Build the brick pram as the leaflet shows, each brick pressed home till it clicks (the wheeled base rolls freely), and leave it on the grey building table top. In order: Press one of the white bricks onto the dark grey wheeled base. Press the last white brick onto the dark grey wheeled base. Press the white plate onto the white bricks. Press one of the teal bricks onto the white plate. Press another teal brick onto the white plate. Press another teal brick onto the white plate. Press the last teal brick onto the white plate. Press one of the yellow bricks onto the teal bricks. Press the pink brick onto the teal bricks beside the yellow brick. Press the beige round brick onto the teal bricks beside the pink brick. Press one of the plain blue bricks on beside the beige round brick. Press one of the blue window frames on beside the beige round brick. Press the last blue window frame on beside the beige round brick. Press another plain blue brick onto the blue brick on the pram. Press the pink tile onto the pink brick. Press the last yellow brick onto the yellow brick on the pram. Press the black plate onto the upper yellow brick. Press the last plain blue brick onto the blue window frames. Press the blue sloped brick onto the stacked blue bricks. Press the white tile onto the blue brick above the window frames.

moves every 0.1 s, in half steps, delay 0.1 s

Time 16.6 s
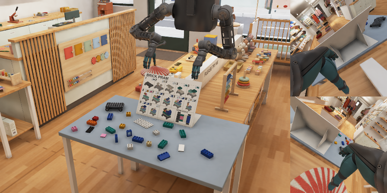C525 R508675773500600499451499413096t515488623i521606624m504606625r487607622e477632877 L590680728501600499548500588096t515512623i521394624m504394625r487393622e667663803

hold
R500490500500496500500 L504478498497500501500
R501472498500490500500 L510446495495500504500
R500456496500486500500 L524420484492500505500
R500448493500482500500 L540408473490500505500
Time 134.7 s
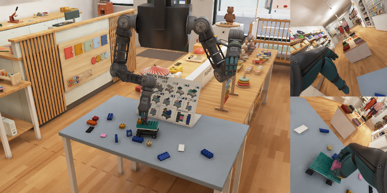C525 R497708621495599516474514404025t515526624i524567626m506567625r490542556e451662711 L602620576490594467528535590096t515512623i521394624m504394625r487393622e622654668

R499512502
R500510500
R500508500
R498506499
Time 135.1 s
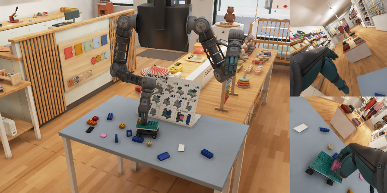C525 R497711621494599515474514404025t515526624i524567626m506567625r490542556e451663712 L602620576490594467528535590096t515512623i521394624m504394625r487393622e622654668

R497504501
R496500502
R496500502
R498500503
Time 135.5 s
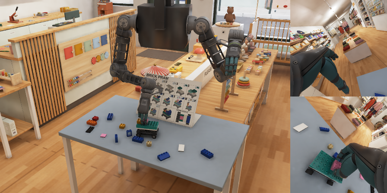C525 R496711621495599515474514404025t515526624i524567626m506567625r490542556e451663712 L602620576490594467528535590096t515512623i521394624m504394625r487393622e622654668

R498502503
R499502506497502498500
R496504510486502492500
R495504511478500486500
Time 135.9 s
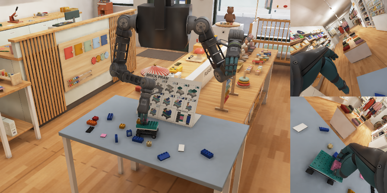C525 R496711622496599513474512404025t515526624i524567626m506567625r490542556e450663713 L602620576490594467528535590096t515512623i521394624m504394625r487393622e622654668

R494506513475500487500t504528490i498484495m499486494r500501500
R496508510479500489500
R499512506
R499514506
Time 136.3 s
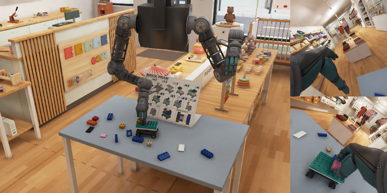C525 R495712623504600497474498403025t515526624i525567626m506567625r490543556e445662722 L602620576490594467528535590096t515512623i521394624m504394625r487393622e621654667

R499518506
R497522508
R497522508
R501500503500500500500
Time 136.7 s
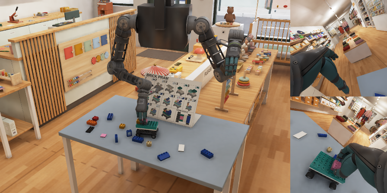C525 R495713622505600496475498403025t515526624i525566625m506567625r490543556e445662723 L602620576490594467528535590096t515512623i521394624m504394625r487393622e621654668

R502500501502500501500t503529490m500487495
hold
hold
hold
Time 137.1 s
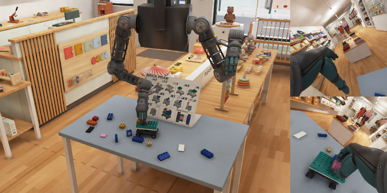C525 R495713622504600497475498403025t515526624i525566625m507567625r490543556e445662723 L602620576490594467528535590096t515512623i521394624m504394625r487393622e622654668

hold
hold
hold
Rt503528490i497485495
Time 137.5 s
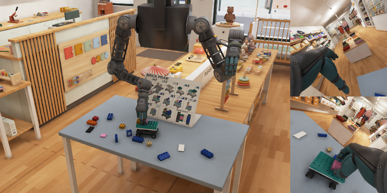C525 R495713623504600497474498403025t515526624i525566625m507567625r490543556e445662723 L602620576490594467528535590096t515512623i521394624m504394625r487393622e622654667

Rt501514497i499493498m499494498
R502504501t500499500i501500500m500501500
Rt500498500i501502500m500502500
R499502502t500496500i500504500m500504500
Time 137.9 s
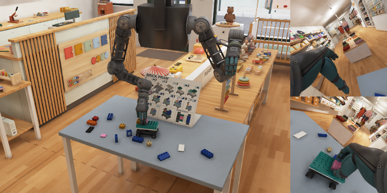C525 R495713622504600497474498403028t515525624i525568626m507568625r490543556e445662723 L602620576490594467528535590096t515512623i521394624m504394625r487393622e622654668

R499498502t500490500i500511500m500511500r500499503
R500490500501500498500i499511500m500511500r500499505
R501474498t500494500i499506500m500505500r500499505
R500460493500498500500t500499500r500499505
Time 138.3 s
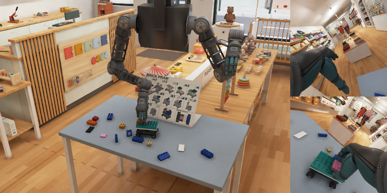C525 R495712623505600497474499403048t515516624i525579626m507579625r490542559e445662723 L602620576490594467528535590096t515512623i521394624m504394625r487393622e622654668

R505458470502496501500r500499505
R511468441502494501500r500499504
R518486415502494501500
R519506406501492503500
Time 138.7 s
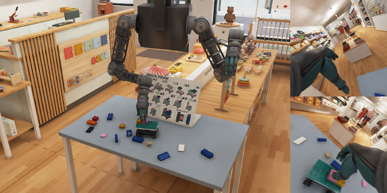C525 R497704615505600498477499403048t515516624i524578626m507578625r490541565e446662717 L602620576490594467528535590096t515512623i521394624m504394625r487393622e622654668

R517526407500492500500e529488419
R515542415500492500500e528486425
R512556432502494501500e527486441
R512564451499494502500
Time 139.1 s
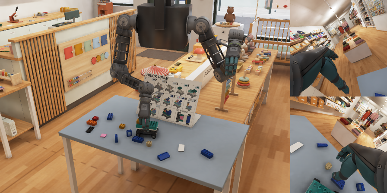C525 R500710596504600500483500401047t515516624i524578626m507578625r490541565e453660701 L602620576490594467528535590096t515512623i521394624m504394625r487393622e621654668

R506564471499494502500
R502560485500494500500
R500550493
R501538498500498500500
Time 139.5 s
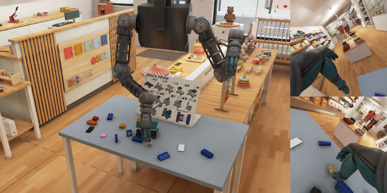C525 R501723590503600501487501401047t515516624i524578626m507578625r490541565e458658694 L602620576490594467528535590096t515512623i521394624m504394625r487393622e621654668

R500520500
R500506500
hold
hold
R502512501
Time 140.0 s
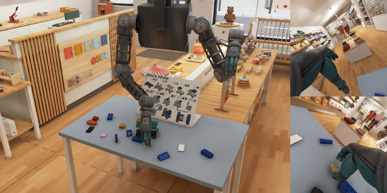C525 R501727590503600500487501401047t515516624i524578626m507578625r490541565e459658693 L602620576490594467528535590096t515512623i521394624m504394625r487393622e621654668

R503522502498498499500
R503526502
R501522503
R500514500
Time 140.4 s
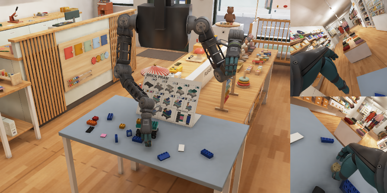C525 R502730590503600500488500401047t515516624i524578626m507578625r490541565e460658693 L602620576490594467528535590096t515512623i521394624m504394625r487393622e621654668

hold
hold
hold
Rt500505500i500494500m500495500
hold
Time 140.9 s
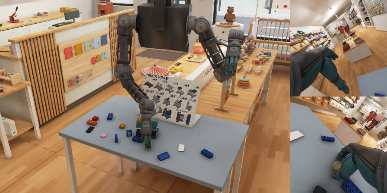C525 R502732590503600500488500401047t515516624i524578626m507578625r490541565e460658693 L602620576490594467528535590096t515512623i521394624m504394625r487393622e621654668

Rt500505500i500494500m500495500
Rt500504500i500494500m500495500
Rt500504500i500494500m500495500
Rt500504500i500494500m500495500
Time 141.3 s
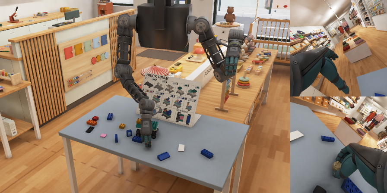C525 R502732590503600500488500401033t515522625i524570626m507571625r490541565e460658693 L602620576490594467528535590096t515512623i521394624m504394625r487393622e621654668

Rt500505500i500494500m500495500
Rt500505500i500494500m500495500
Rt500500499i499499500m500495500
Rt501511497i499494498m499496498
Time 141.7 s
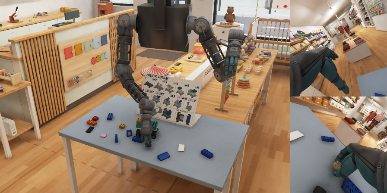C525 R502732590503600500488500401026t515524625i524565626m507566626r490541565e460658693 L602620576490594467528535590096t515512623i521394624m504394625r487393622e621654668

Rt502523493i498489496m499492496r500500497
Rt503531490i498485495m499489495
R500490500502500501500r500500497
R500470500503498499500m500488495r500500497
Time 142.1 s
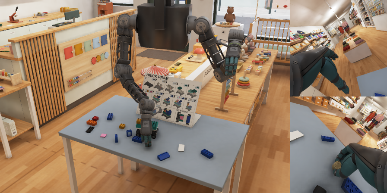C525 R502732591503600500488500401024t515526624i524564626m506565625r490541563e460658693 L602620576490594467528535590096t515512623i521394624m504394625r487393622e621654668

R501444503506496499500i497485495
R500422507509494496500r500500497e468496499
R502408520515492495500
R500402538517490496500r500501497
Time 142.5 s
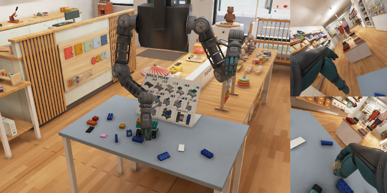C525 R502719592505600505491505401024t515526624i524564626m506565625r490541560e457658693 L602620576490594467528535590096t515512623i521394624m504394625r487393622e621654668

R503414560518488494500
R506438581518488494500
R505464588517490496500t502528490r500501498
R506484581514492497500
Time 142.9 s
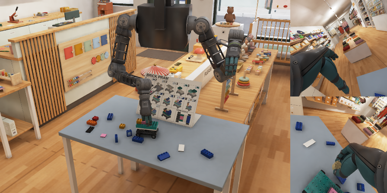C525 R503703606507598516500516401024t515526624i524564626m506565625r490542557e449658697 L602620576489594467528535590096t515512623i521394624m504394625r487393622e621654667

R505502564511492497500
R502518542508494498500
R501520522
R501510510503500499500
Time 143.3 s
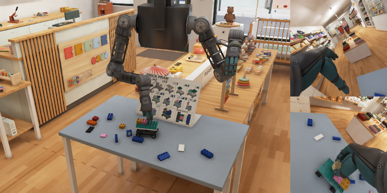C525 R503704617508597523504523403023t515526624i524564626m506565625r490543556e446660705 L602620576490594467528535590096t515512623i521394624m504394625r487393622e622654667

R501502503
hold
hold
hold
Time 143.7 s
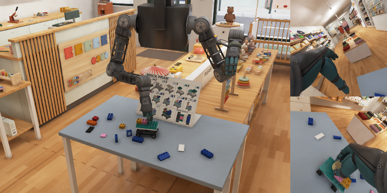C525 R503705618508597524504523403023t515526624i524564626m506565625r490543556e446660706 L602620576490594467528535590096t515512623i521394624m504394625r487393622e622654668

R500502500
R499506502
R500508504499500497500e492498505
R500510504499502494500e490498508
R500512504
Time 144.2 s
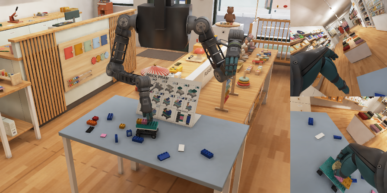C525 R504706619509597523504523403023t515526624i524564626m506565625r490543556e445660706 L602620576490594467528535590096t515512623i521394624m504394625r487393622e622654668

R501512503
R502512501
R501512498
R498512499
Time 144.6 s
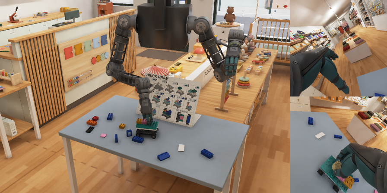C525 R504709619511597523504523403023t515526624i524564626m506565625r490543556e445660707 L602620576490594467528535590096t515512623i521394624m504394625r487393622e621654668

R497510501
R494510501
R497510501
R499508502
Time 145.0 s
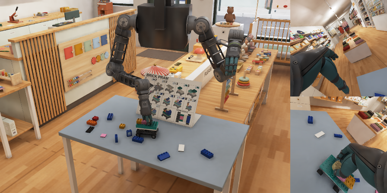C525 R503711619511597523504523403023t515526624i524564626m506565625r490543556e445660708 L602620576490594467528535590096t515512623i521394624m504394625r487393622e621654668

R501504503
R500502504
R501502503
R501502506494500501500
